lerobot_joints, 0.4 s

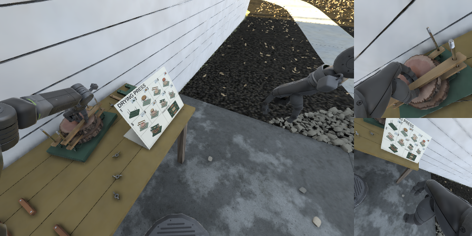R joints 90 79 -76 108 97 -78 -6, 400 -369 336, -17 -12 -98, 80 56 -21, 60, tips 15 9 124, 24 84 125, 6 84 125, -10 41 66, -22 39 60. L joints 86 38 -117 51 67 -69 101, 591 480 130, -3 1 -100, -25 -97 0, 18, tips 15 -29 124, 24 -62 125, 7 -62 125, -10 -41 58, -20 -38 54. Torso joints 394. Base. Camera 72 -3 685, 68 -2 -73, -4 -100 0
{"right_j1.pos": 90.0, "right_j2.pos": 79.4, "right_j3.pos": -76.2, "right_j4.pos": 107.8, "right_j5.pos": 97.1, "right_j6.pos": -78.2, "right_j7.pos": -6.1, "right_grip.pos": 62, "right_thumb_x.pos": 15.3, "right_thumb_y.pos": 9.5, "right_thumb_z.pos": 124.4, "right_index_x.pos": 23.9, "right_index_y.pos": 84.4, "right_index_z.pos": 125.2, "right_middle_x.pos": 6.4, "right_middle_y.pos": 84.2, "right_middle_z.pos": 125.0, "right_ring_x.pos": -9.8, "right_ring_y.pos": 40.6, "right_ring_z.pos": 66.1, "right_little_x.pos": -21.6, "right_little_y.pos": 39.1, "right_little_z.pos": 59.6, "left_j1.pos": 86.0, "left_j2.pos": 37.9, "left_j3.pos": -117.3, "left_j4.pos": 50.9, "left_j5.pos": 67.0, "left_j6.pos": -69.2, "left_j7.pos": 101.2, "left_grip.pos": 19, "left_thumb_x.pos": 15.0, "left_thumb_y.pos": -28.9, "left_thumb_z.pos": 123.9, "left_index_x.pos": 24.1, "left_index_y.pos": -62.1, "left_index_z.pos": 125.1, "left_middle_x.pos": 6.6, "left_middle_y.pos": -62.5, "left_middle_z.pos": 125.3, "left_ring_x.pos": -10.0, "left_ring_y.pos": -40.6, "left_ring_z.pos": 57.7, "left_little_x.pos": -20.4, "left_little_y.pos": -38.2, "left_little_z.pos": 54.1, "t1.pos": 393.7, "forward.pos": 0.0, "left.pos": 0.0, "turn_left.pos": 0.0}

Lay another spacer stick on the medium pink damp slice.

{"right_j1.pos": 90.0, "right_j2.pos": 79.4, "right_j3.pos": -76.2, "right_j4.pos": 107.8, "right_j5.pos": 97.1, "right_j6.pos": -78.2, "right_j7.pos": -6.1, "right_grip.pos": 62, "right_thumb_x.pos": 15.3, "right_thumb_y.pos": 10.0, "right_thumb_z.pos": 124.4, "right_index_x.pos": 23.8, "right_index_y.pos": 84.4, "right_index_z.pos": 125.7, "right_middle_x.pos": 6.5, "right_middle_y.pos": 84.1, "right_middle_z.pos": 124.8, "right_ring_x.pos": -9.9, "right_ring_y.pos": 40.9, "right_ring_z.pos": 66.2, "right_little_x.pos": -21.1, "right_little_y.pos": 39.1, "right_little_z.pos": 59.0, "left_j1.pos": 86.1, "left_j2.pos": 37.9, "left_j3.pos": -117.3, "left_j4.pos": 50.9, "left_j5.pos": 67.0, "left_j6.pos": -69.2, "left_j7.pos": 101.2, "left_grip.pos": 25, "left_thumb_x.pos": 15.3, "left_thumb_y.pos": -25.5, "left_thumb_z.pos": 124.1, "left_index_x.pos": 24.3, "left_index_y.pos": -65.6, "left_index_z.pos": 125.3, "left_middle_x.pos": 6.7, "left_middle_y.pos": -65.8, "left_middle_z.pos": 125.5, "left_ring_x.pos": -10.4, "left_ring_y.pos": -40.9, "left_ring_z.pos": 57.3, "left_little_x.pos": -19.9, "left_little_y.pos": -38.3, "left_little_z.pos": 54.3, "t1.pos": 393.8, "forward.pos": 0.1, "left.pos": 0.1, "turn_left.pos": 0.0}
